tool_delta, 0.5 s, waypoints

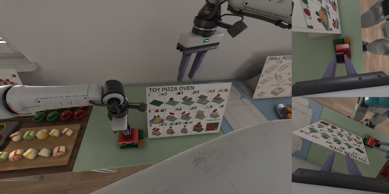R 171 264 336, 0 100 -1, -94 0 -33, 44. L -95 466 189, 0 100 0, 9 0 -100, 30. Base. Head -20 50. Camera 582, 0 76 64, 100 0 0

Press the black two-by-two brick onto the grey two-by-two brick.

R499500500500500500500 L500500501500500500511 E501500
